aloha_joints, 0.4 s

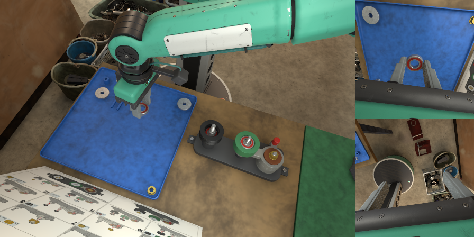R joints 117 76 -84 123 -66 113 -128, 398 -380 1161, 0 1 -100, 0 -100 -1, 110. L joints 111 30 -115 108 -77 71 -18, 540 102 959, 0 0 -100, 100 1 0, 34. Torso joints 605. Camera 822 317 1472, -48 -20 -85, -44 89 4
[1.936, 0.517, -2.015, 1.878, -1.338, 1.233, -0.309, 0.30, 2.043, 1.330, -1.464, 2.140, -1.143, 1.969, -2.237, 1.00, 0.605]

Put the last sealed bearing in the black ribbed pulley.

[2.024, 0.766, -2.054, 2.002, -1.337, 1.298, -0.435, 0.00, 2.042, 1.331, -1.465, 2.140, -1.144, 1.970, -2.238, 1.00, 0.605]
